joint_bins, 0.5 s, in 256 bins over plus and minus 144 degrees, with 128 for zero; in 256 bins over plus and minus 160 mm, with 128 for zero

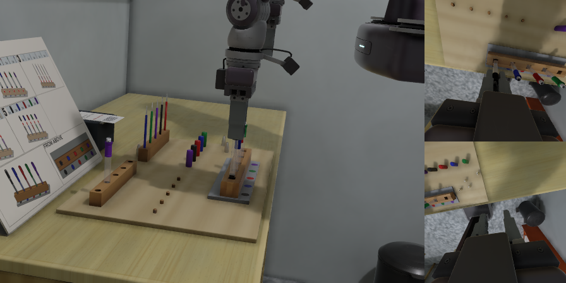R joints 25 18 20 118 0 24 -25, 348 -321 258, 0 0 -100, 0 -100 0, 34. L joints -15 30 37 105 0 8 16, 359 106 140, -1 0 -100, 1 -100 0, 13. Torso joints 839. Base. Camera 256 1071 369, 15 -96 -25, -98 -17 9

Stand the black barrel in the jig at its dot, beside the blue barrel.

128 128 128 128 128 128 128 93 128 130 129 127 128 127 128 0 128 128 128 128
